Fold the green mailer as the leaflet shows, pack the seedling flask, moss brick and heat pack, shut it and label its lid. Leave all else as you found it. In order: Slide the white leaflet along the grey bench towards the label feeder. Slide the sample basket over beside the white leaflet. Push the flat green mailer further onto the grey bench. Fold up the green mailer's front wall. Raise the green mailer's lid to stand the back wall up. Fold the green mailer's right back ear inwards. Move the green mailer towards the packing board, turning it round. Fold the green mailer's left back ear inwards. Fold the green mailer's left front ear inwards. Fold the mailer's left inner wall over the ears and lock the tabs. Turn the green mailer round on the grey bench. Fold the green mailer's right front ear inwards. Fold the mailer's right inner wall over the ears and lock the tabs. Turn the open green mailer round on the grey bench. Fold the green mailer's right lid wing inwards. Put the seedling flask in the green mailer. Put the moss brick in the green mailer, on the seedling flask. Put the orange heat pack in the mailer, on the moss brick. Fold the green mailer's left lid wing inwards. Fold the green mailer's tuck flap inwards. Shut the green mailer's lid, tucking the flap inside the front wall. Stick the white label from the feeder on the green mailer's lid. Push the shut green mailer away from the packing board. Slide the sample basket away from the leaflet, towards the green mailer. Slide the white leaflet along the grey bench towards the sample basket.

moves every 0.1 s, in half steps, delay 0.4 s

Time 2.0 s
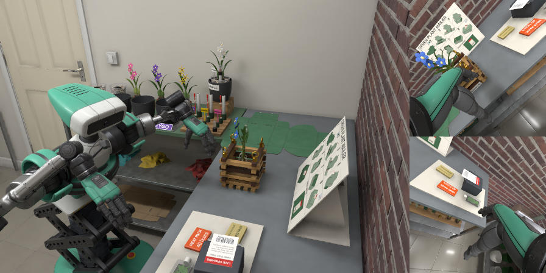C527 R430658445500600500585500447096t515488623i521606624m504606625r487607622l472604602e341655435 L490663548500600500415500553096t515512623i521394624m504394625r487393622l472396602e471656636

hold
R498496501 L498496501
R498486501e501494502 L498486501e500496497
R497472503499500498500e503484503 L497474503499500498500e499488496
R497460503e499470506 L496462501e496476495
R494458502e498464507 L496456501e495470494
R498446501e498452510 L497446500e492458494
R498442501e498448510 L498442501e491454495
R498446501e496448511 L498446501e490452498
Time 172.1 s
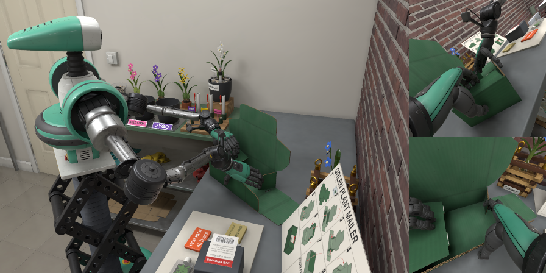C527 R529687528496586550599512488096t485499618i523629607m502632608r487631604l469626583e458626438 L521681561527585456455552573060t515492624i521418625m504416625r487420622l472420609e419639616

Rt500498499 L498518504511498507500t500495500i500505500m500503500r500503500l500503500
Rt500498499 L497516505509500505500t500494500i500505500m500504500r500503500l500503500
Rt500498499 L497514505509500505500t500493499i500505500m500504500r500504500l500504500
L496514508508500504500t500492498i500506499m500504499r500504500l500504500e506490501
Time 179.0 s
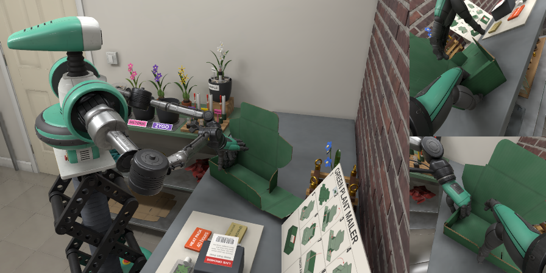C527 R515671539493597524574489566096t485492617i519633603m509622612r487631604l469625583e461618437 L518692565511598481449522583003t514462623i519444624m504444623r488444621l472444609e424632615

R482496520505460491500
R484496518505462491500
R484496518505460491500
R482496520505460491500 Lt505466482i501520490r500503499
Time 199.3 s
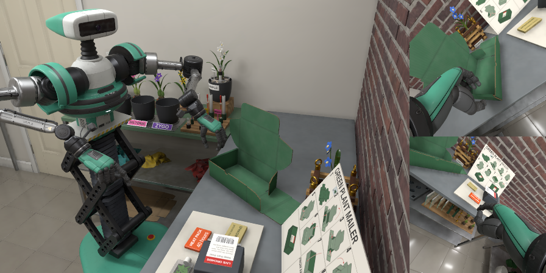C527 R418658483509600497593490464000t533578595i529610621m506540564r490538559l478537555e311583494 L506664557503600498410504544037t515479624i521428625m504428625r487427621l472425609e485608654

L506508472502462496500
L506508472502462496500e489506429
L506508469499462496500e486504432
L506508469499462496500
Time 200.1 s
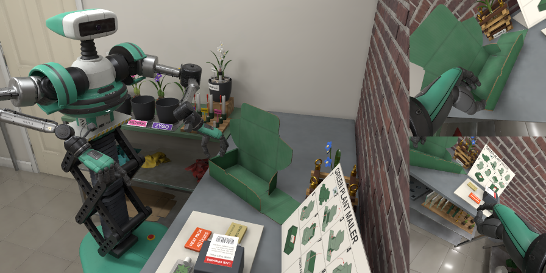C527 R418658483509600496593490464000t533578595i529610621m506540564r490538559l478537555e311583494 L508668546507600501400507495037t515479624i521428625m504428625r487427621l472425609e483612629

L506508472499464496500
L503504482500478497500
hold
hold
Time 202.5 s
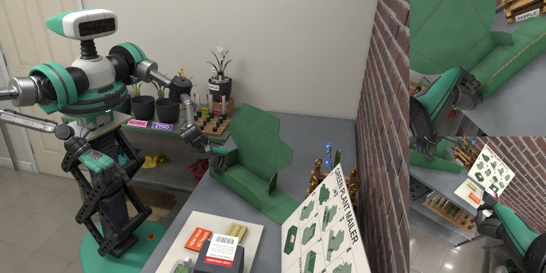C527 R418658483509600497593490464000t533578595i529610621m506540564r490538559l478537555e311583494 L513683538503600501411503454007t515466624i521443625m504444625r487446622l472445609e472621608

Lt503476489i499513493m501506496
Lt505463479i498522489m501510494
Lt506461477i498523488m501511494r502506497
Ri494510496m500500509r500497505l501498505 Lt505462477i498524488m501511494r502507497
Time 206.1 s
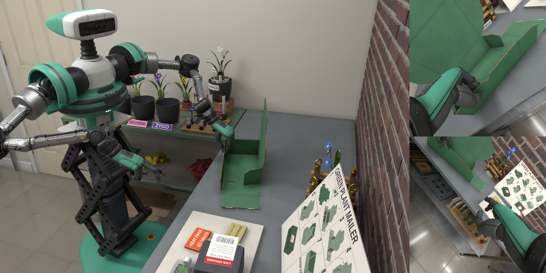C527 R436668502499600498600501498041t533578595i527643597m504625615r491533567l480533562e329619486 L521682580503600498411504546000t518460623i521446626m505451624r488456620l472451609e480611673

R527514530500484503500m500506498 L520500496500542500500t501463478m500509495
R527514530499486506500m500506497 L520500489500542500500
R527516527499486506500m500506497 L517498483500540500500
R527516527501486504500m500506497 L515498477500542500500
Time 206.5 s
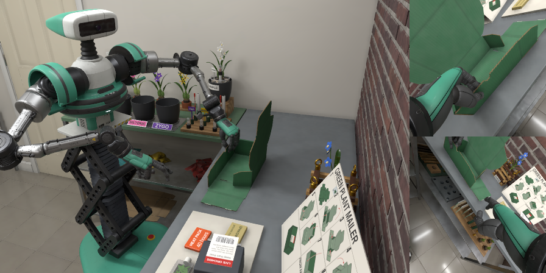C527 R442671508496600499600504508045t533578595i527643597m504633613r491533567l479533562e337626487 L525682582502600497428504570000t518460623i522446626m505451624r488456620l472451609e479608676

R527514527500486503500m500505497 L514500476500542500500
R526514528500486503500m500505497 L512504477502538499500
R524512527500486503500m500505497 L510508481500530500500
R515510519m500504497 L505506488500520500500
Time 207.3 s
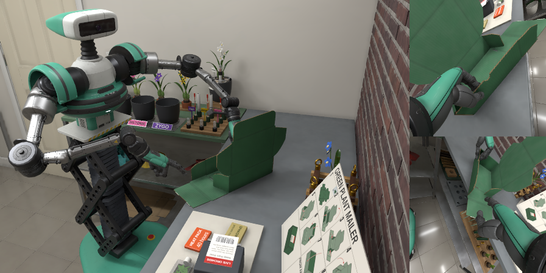C527 R452678519490599497595510529053t533578595i527643597m504648606r491533567l479533562e354636490 L532682575501600497475503597000t518460623i522446626m506451625r488456620l472451609e482610666

L498504501m498510494
L498508501m497512493
L498510501
Lm498510494
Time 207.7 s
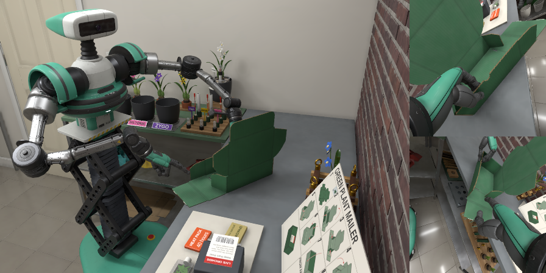C527 R453678520490599497595510530055t533578595i527643597m504653602r491533567l479533563e355636491 L532683574501600496478504598000t518460623i522447626m507451624r488456620l472451609e482611665

L501510502m500507496
hold
hold
R535518495500496500500
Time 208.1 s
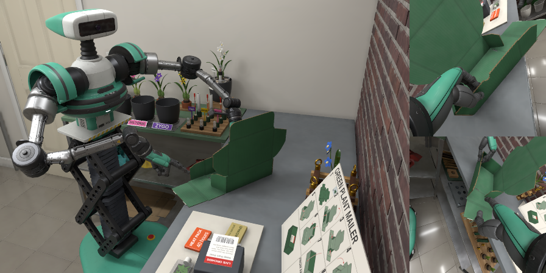C527 R453678520490599497595510530055t533578595i527643597m504653602r491533567l479533563e355636491 L532683574501600496478504598000t518460623i522447626m506451624r489456620l472451609e482611665

R569534490500494500500
R588544488500492500500
R588542488500492500500
R586542492500494500500
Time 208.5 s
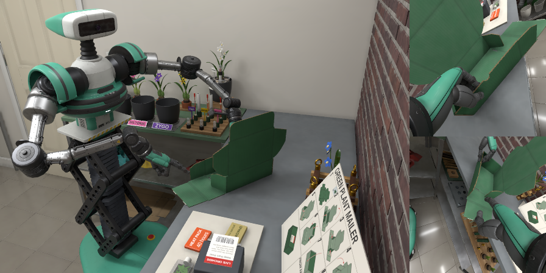C527 R453678520490599497595510530055t533578595i527643597m504653602r491533567l479533562e355636491 L532683574501600496478504598000t517460623i522446626m503452624r489456620l472451609e482611665

R582538500499496498500 Lt499463478i497527485m502506497
R570526523499504498500
R557514544499512498500
R548506562499524498500 Lm500508496r499500500
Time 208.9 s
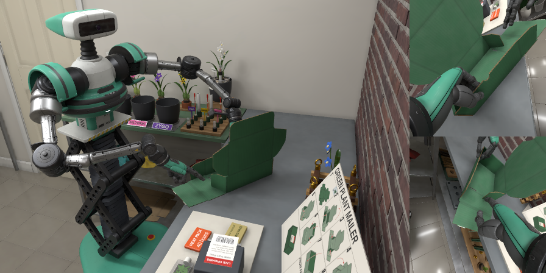C527 R470687517490599497593511535055t533578595i527643597m504653602r491533567l479533563e369640495 L532683574501600496478504598000t517460623i522446626m503451624r489456621l472451609e482611665

R546504566498532501500m500500499
R550502558498534501500m501501498
R555500543500530503500m501502496
R559500524500526503500m501503495 Lt498464479i497528485m501507496
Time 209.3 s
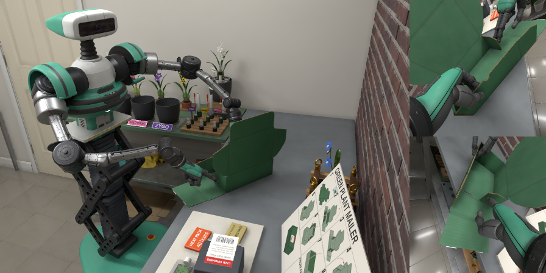C527 R483691523490599497595511531055t533578595i527643597m504653602r491533567l479533563e382642502 L532683574501600496478504598000t517460623i521446626m505451624r489456621l472451609e482611665

R552498509500520503500m501504496
R521498501498508501500m500502499
R483500495499492498500m499498504e482500481
R448502481499476496500m497497505
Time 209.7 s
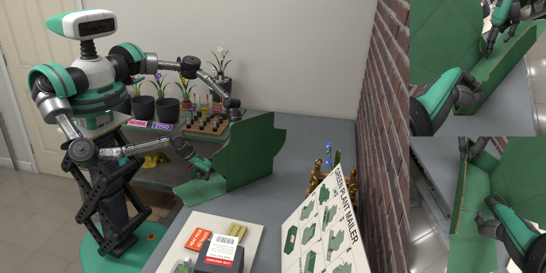C527 R493692534487599500599513509055t533578595i527643597m505653602r491533567l479533563e392643510 L532683574501600496478504598000t517460623i521446626m504451624r488455621l472451609e482611665

R427502459501466494500m496495506
R423500437502464496500m496498502
R422496424502466499500m499504494
R413492442500476500500m502506493
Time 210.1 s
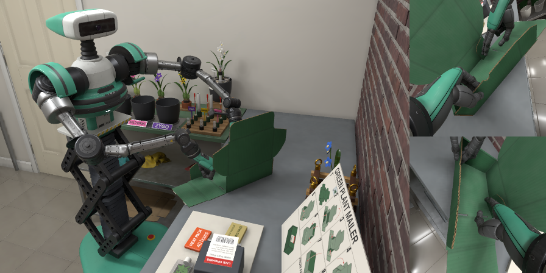C527 R495691534487599499599513507056t533578595i527643597m505654601r491533567l479533563e396641513 L532683574501600496478504597000t517460623i522446626m504451624r488455621l472451609e482611665

R399492474m502506493
R390492507501500502500m502504495
R390492530501506502500m501501499
R406496559501510502500
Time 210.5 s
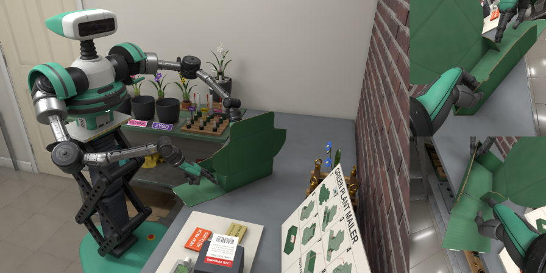C527 R479691521491599497595510530054t533578595i527643597m502651605r491533567l479533563e381642502 L532683574501600496478504597000t517460623i522446626m504451624r488455621l472451609e482611665

R422502585501512502500
R435506600503516503500
R447506600500516503500e485522517 Lt497464479i497528484
R492506582501514502500
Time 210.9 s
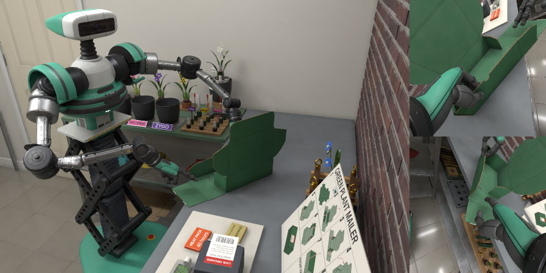C527 R457689524491600497595510529056t533578595i527643597m504655600r491533567l479533563e361642495 L532683574501600496478504597000t517460623i522446626m504451624r488455621l472451609e482611665

R535506559501510502500
R561506527501506502500
R562504503
R554504474500498500500
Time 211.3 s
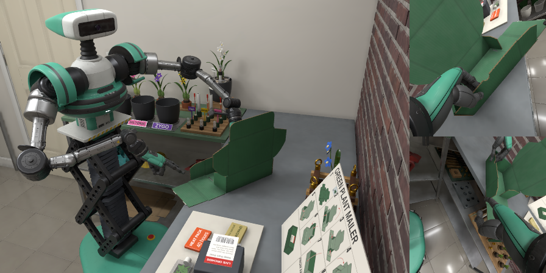C527 R445690543490600498598510519056t533578595i527643597m504655600r491533567l479533563e352645497 L532683574501600496478504597000t517460623i521446626m504451624r488455621l472451609e482611665

R544502453500492500500
R545502445500484500500m500501498 Lt496464479i497529483
R552502447499476498500m498504493
R559500455498468501500m495505492
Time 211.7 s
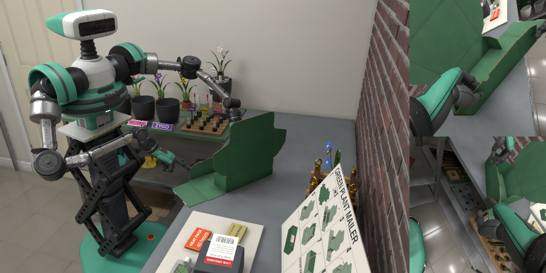C527 R456691547489599499598511515056t533578595i527643597m504655600r491533567l479533563e363649502 L532683574501600496478504598000t516460623i521446626m504451624r488455621l472451609e482611665

R561498461498464501500m493505492
R562494468498462504500m493505492
R561494473495462504500m495505492
R563494482488464502500m500505492
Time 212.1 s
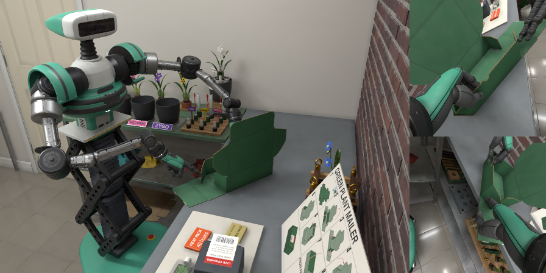C527 R465692537490599497595511528056t533578595i527643597m506655601r491533567l479533563e368647500 L532683574501600496478504597000t516460623i521446626m504451624r488455621l472451609e482611665

R565494491483468498500m505505492
R565494507479474496500m510505492
R559494519479478496500m512505492
R545494533483484498500m510504492
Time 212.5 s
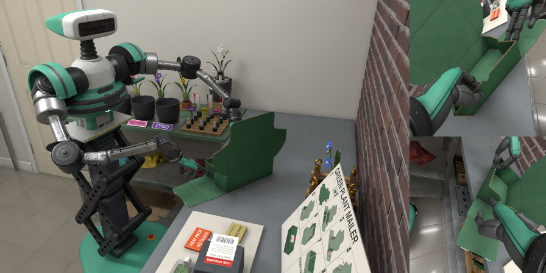C527 R477691530488599492584514553057t533578595i527643597m499657597r491533567l479533563e381642502 L532683574501600496478504597000t516460623i521446626m504451624r488455621l472451609e482611665

R529496538492490499500m503502495
R512498527m495500500
R495502504502500499500m490498503
R473504476508508501500i501501499m493497505
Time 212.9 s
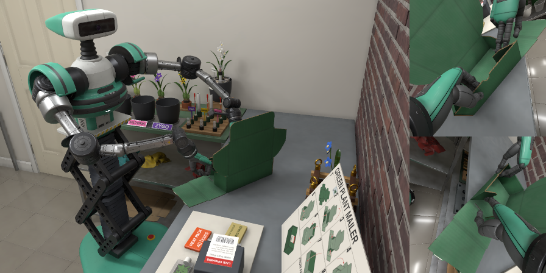C527 R490689532493597477574521564059t533578595i527643597m510661592r491533567l479533563e395637508 L532683574501600496478504597000t516460623i521446626m504451624r488455621l472451609e482611665

R447506458515516503500i501502498m497498503
R426508457521520504500i502502498m500499501
R411506467524520501500m500498502
R401502464522516495500i500499501m500497503e380516445
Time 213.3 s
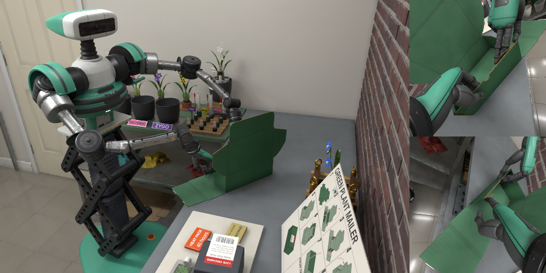C527 R491689535493597476572521566057t533578595i526643597m505658597r491533567l479533563e398636511 L532683574501600496478504597000t516460623i521447626m504451624r488455621l472451609e482611665

R395496454518514488500
R394490442516510482500
R402486440513506481500
R437488458508504488500
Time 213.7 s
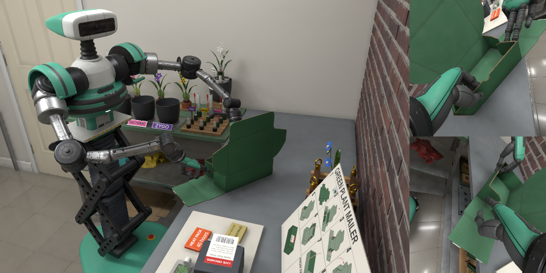C527 R475690528491599491580513558057t533578595i528645595m504655600r491533567l479533562e383641502 L532683574501600496478504597000t516460623i521447626m504451624r488455621l472451609e482611665

hold
R502500499
hold
Lt495464479m501506497
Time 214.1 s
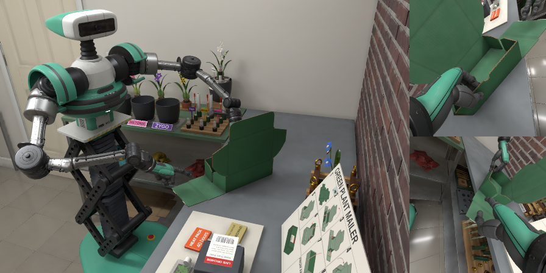C527 R455688518503600501584497553055t533578595i527644596m504653602r491533567l479533562e355640492 L532683574501600496478504597000t516460623i521447626m504451624r488455621l472451609e482611665

hold
hold
R503502497
hold
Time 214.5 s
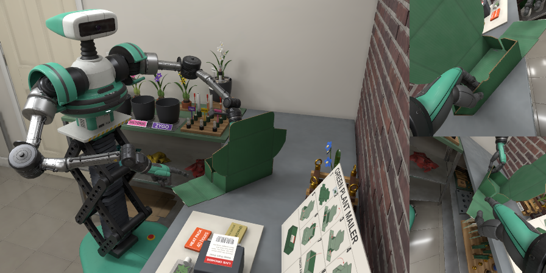C527 R454687517503600502585496553055t533578595i527644596m504653602r491533567l479533562e351638492 L532683574501600496478504597000t516460623i521446626m504451624r488455621l472451609e482611665

hold
hold
Rt500498502i499498502m500500501
Rt499486515i498490511m500493507r500499506l500500501
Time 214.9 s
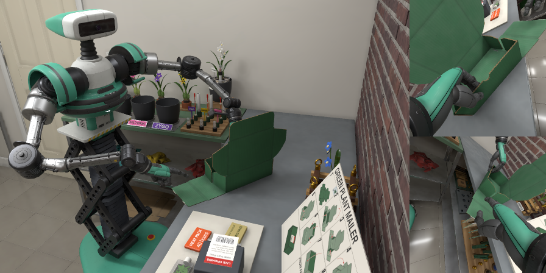C527 R454688517503600502585496553055t533578595i527644596m504653602r491533567l479533562e351638492 L532683574501600496478504597000t516460623i521447626m505451624r488455621l472451609e482611665

Rt494459529i496480519m500478517r499503524l500500515
Rt487432528i495473521m500463520r497532550l497517539
Rt484428513i496474516m500465514r497566547l494548544
Rt487447500i498481509m500478507r498562527l492567522
Ri499490504m500488502r500538505l493551501
